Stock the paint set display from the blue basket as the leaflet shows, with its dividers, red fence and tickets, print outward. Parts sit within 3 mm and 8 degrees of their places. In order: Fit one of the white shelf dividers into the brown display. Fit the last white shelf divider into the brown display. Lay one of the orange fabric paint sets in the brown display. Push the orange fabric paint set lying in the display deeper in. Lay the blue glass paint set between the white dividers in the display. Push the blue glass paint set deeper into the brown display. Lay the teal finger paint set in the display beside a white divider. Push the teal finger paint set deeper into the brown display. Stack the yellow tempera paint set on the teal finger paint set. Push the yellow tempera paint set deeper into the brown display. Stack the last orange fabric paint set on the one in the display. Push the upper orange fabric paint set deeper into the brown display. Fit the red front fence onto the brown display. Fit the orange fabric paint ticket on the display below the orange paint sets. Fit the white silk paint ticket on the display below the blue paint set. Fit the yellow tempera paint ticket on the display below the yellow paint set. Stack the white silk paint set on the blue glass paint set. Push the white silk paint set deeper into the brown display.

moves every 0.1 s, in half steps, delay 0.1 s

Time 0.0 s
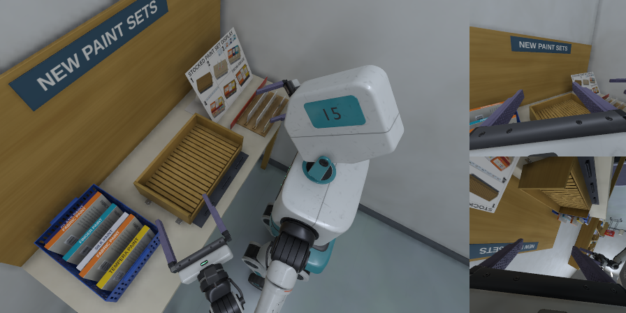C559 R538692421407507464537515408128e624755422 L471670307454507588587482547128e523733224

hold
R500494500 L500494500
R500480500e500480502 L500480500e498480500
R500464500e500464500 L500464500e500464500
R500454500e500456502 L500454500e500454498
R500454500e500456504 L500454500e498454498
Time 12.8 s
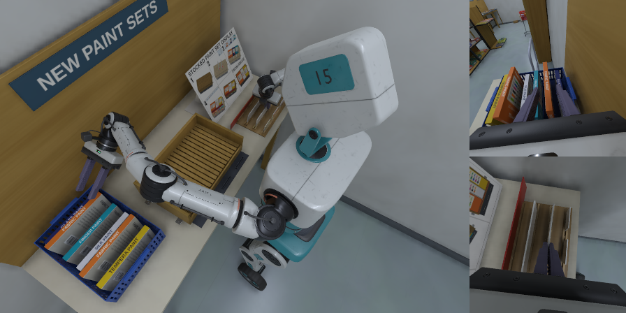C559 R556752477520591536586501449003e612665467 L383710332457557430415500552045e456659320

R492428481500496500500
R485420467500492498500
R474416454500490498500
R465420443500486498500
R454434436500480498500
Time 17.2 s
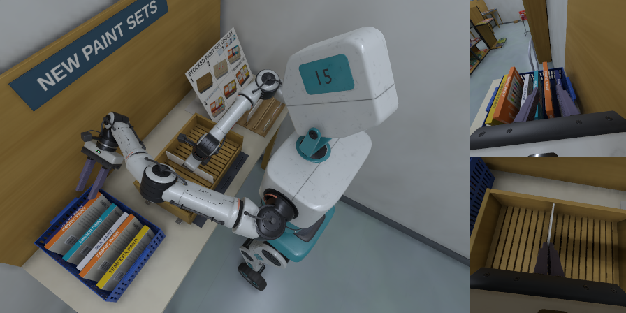C559 R462741379464591520550501586003e536663419 L383710332457557430415500552045e456659320

R500508498
R500508500
R500510500
R498510502
R496510504
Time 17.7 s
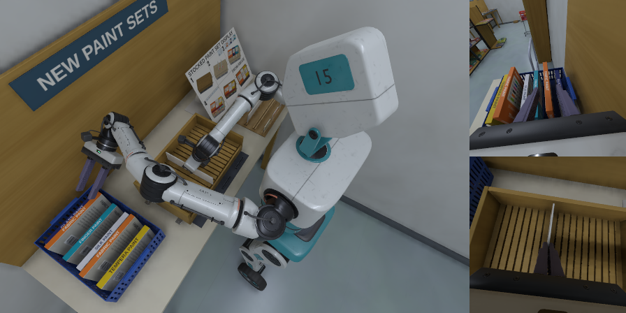C559 R462744379464591520550501586003e535664419 L383710332457557430415500552045e456659320

R496508504
R498506504
R498502502
hold
hold
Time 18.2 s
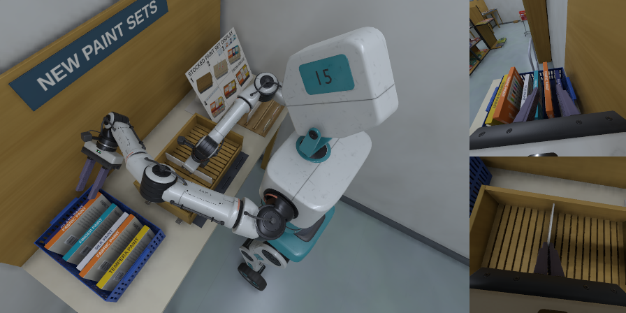C559 R461745379464591520550501586003e535665419 L383710332457557430415500552045e456659320

R500500502500500500511
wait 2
R500494500
R500472500
R502446502500502500508
R516432520500510500500
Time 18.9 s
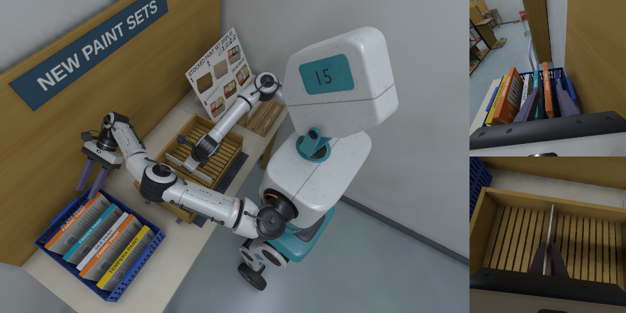C559 R461741380464591520551501586022e536662419 L383710332457557430415500552045e456659320

R533432539500520500500
R547456558502530500500
R558486571502536498500
R561498576500538498500
R561500576500538498500
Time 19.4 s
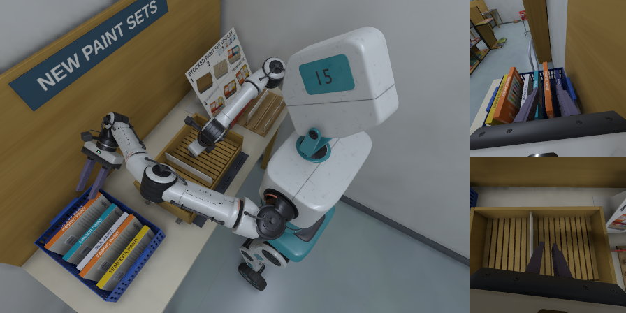C559 R472730394470591529570500571022e543654430 L383710332457557430415500552045e456659320

R562500574502538500500
R562500574502538500500e535484537
R562498572500538498500
R562498572500538498500
R562498572500538498500
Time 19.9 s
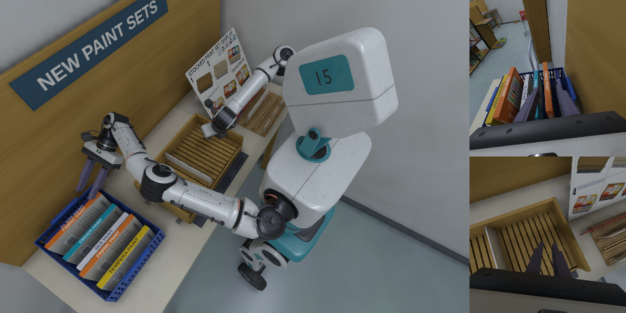C559 R489729414482591538591501542022e554650442 L383710332457557430415500552045e456659320

R564500574502538498500
R564500574502540498500
R564502574500538500500
R567504578500538500500
R569510580502538498500
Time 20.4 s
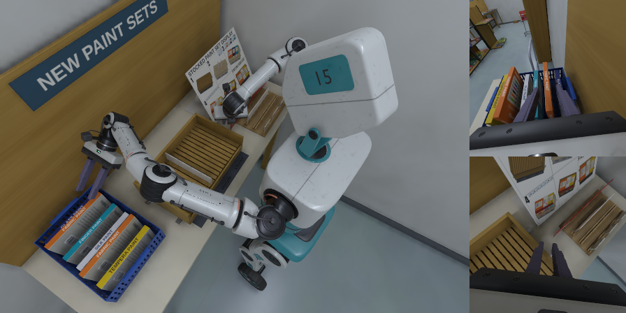C559 R507729434497591542600500507022e568650453 L383710332457557430415500552045e456659320

R569514582502536498500e557504533
R569518584502534498500e563506534
R569522586500532500500e567512532
R569526586500532500500
R567526584502530500500
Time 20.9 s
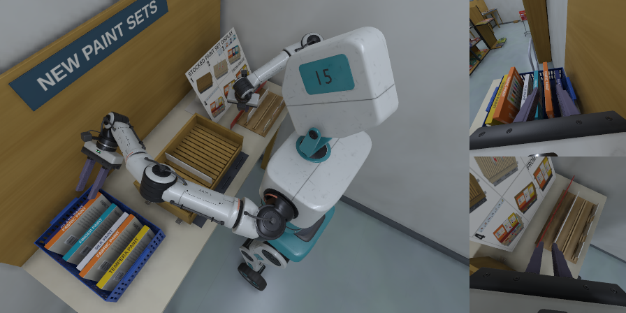C559 R526734457511591541597500474022e586654462 L383710332457557430415500552045e456659320

R565526582502530498500
R558522571502526498500
R547518558502520500500
R534514541500514500500
R520508526500510500500
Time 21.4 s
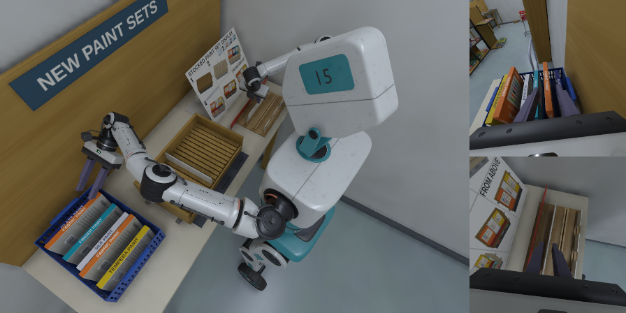C559 R541740477520590538588500452022e599658466 L383710332457557430415500552045e456659320

R509502513
hold
hold
hold
hold
hold
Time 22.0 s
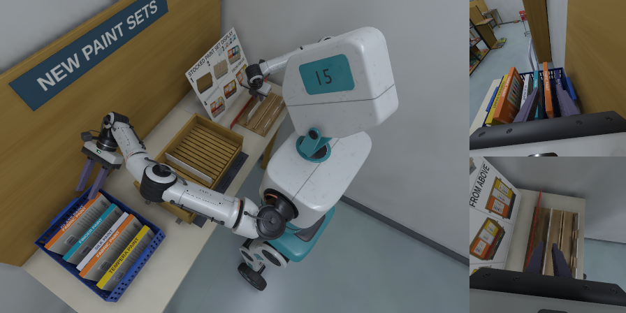C559 R543741479522590537586500449022e600659466 L383710332457557430415500552045e456659320

hold
R503518508
R509538517500500498500
R510550519e496512502
R509548517e494512501
R505536510e498514502
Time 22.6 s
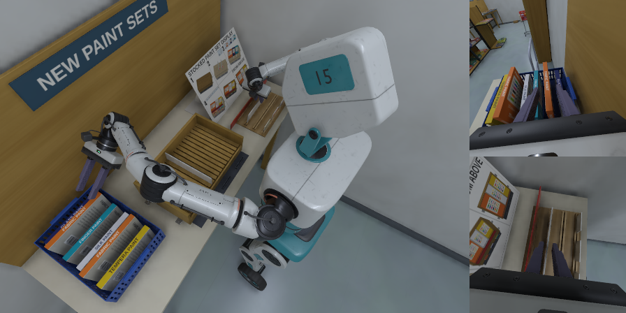C559 R545749482523590537586499449022e599662467 L383710332457557430415500552045e456659320

R504524504e498512502
R502512502e502510502
Re500500500
hold
R498498500500500500478
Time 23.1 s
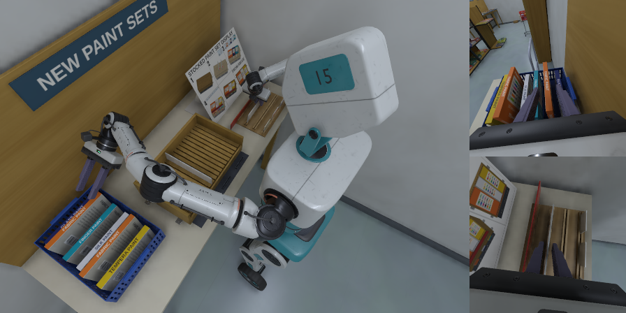C559 R545754483522590537586500449022e599663467 L383711332457557430415500552045e456659320

hold
hold
hold
hold
hold
R500476498
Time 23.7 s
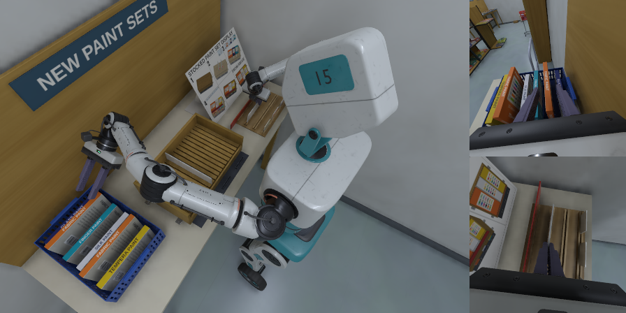C559 R545754483523590537586499449003e599663467 L383710332457557430415500552045e456659320

R498450496
R491430483500496500500
R483420466500492500500
R476416454500488500500
R471418445500486500500
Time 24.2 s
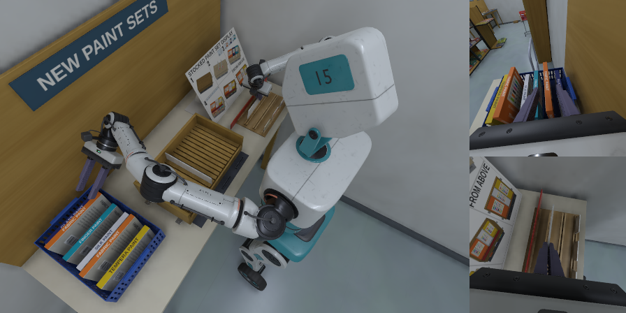C559 R543737478520590538588500453003e600656465 L383710332457557430415500552045e456659320

R461432440500478500500
R452448435500472498500
R447470437500468498500
R445488443500464500500e459482486
R447496445498464502500e463486487
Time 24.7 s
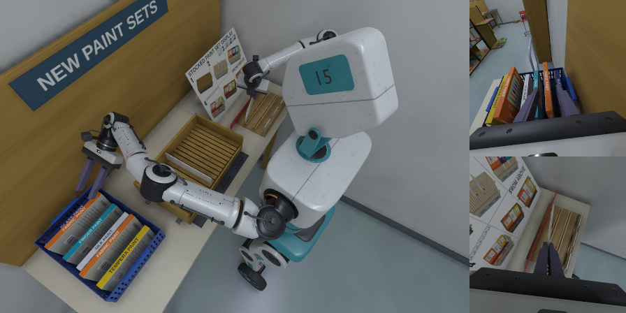C559 R531723462511590543597500476003e590648462 L383710332457557430415500552045e456659320

R447496445498464500500e463490487
R447498445500464500500e459492484
R445498445500464500500
R445498445500464502500
R447496445500464502500
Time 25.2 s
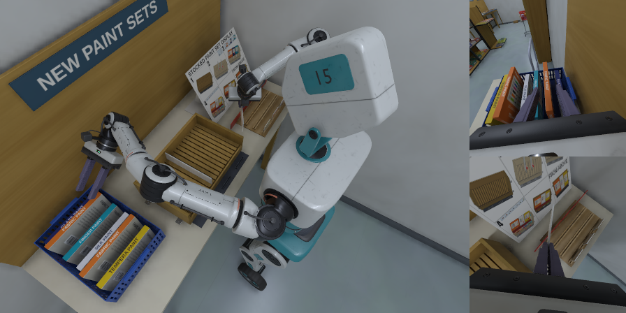C559 R516722446496590544599499511003e579646457 L383710332457557430415500552045e456659320

R447496443498462500500
R447496443498464500500
R447498443500464500500
R447498443500464502500
R447498443500464502500
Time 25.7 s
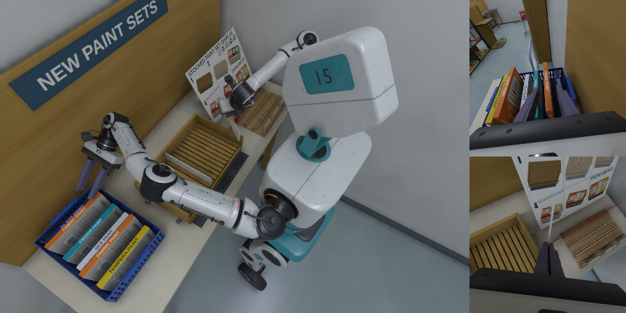C559 R501722431481590539590499544003e569646452 L383710332457557430415500552045e456659320

R449500441500464500500e466498477
R447502437500464500500e466498475
R450504435500464500500
R452508433500462500500
R452514433498464502500
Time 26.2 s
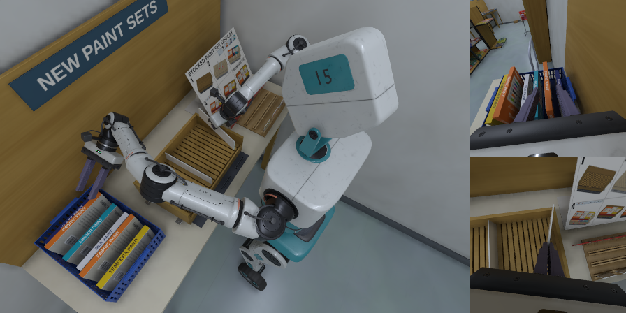C559 R487722414470590531570499572003e559647445 L383710332457557430415500552045e456659320

R453530440498468502500
R458548450500472502500
R470560473500482500500
R484562495
R494548503
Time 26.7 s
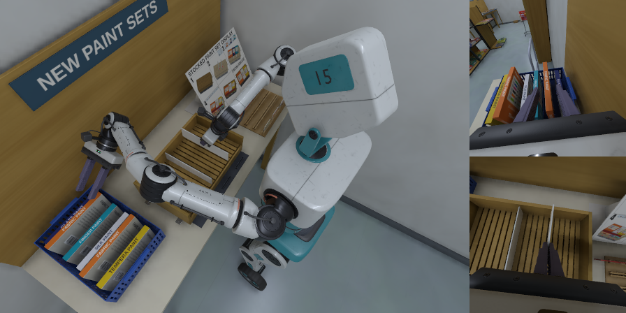C559 R477734401463590522551499586003e550656440 L383710332457557430415500552045e456659320

R496530504
R498512502
hold
hold
hold
hold
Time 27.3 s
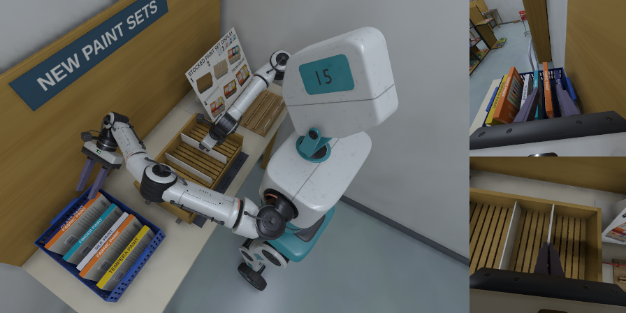C559 R476740402463590522551500586003e550658440 L383710332457557430415500552045e456659320

R500500500
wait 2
R500502500500500502500
R500508500
R500510502
R500510500
R500510500
R500510500
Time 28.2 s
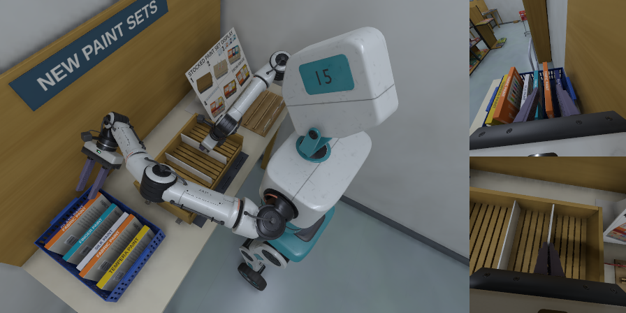C559 R476742402462590522551500586003e550659441 L383710332457557430415500552045e456659320

R500510500
R500510500
R498510502
R496508504
R496506504
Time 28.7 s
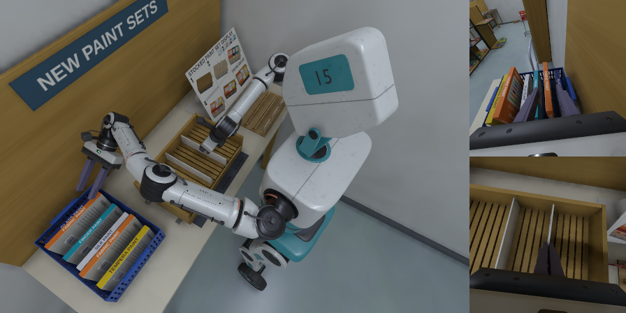C559 R475745402462590522551501586003e549661441 L383710332457557430415500552045e456659320

R498504502
R498502502
hold
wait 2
R500502500500500500511 L502500502500500500488
R500500500 L503500506
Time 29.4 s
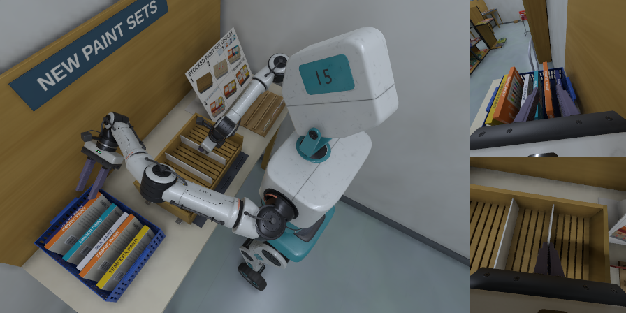C559 R475745403462590522551500586003e549661441 L383710332457557430415500552045e456659320

L505500509
R500496500 L507500509
R500474500 L507500509
R500446500 L509500511
R502420502500502502500 L511502513
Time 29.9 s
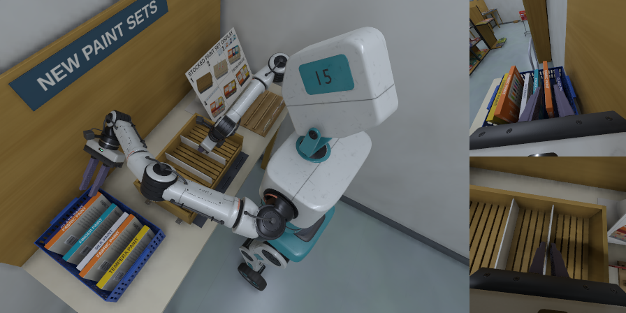C559 R475741403462590522551500586014e550658441 L384710334457557430415500552033e457659321

R506406503498504502508 L511502513
R514414505491514505500 L511502513
R523432510485524509500 L511502515
R529450515483530511500 L513502517
R529462515483530511500e536478521 L513504517
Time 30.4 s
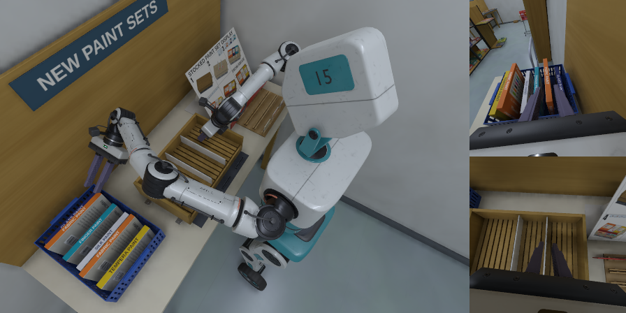C559 R479720404460589520561510579022e559649445 L387711338457557430415500552033e457659324

R529466513483530511500 L511506515
R529466513483530511500 L509506513
R529466515483530511500 L509506511
R529466515483530511500 L509508511
R529466515483530511500 L507510511
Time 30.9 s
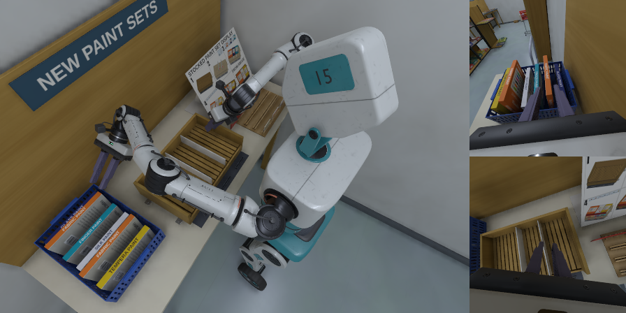C559 R487710408456588517578529555022e569645452 L390712342457557430415500552033e458660326

R529466515483530511500 L507510509
R529466515483530511500 L505510507
R529466513483530511500 L504510504
R529466513483530511500 L502510502
R529466515483530511500 L500510502
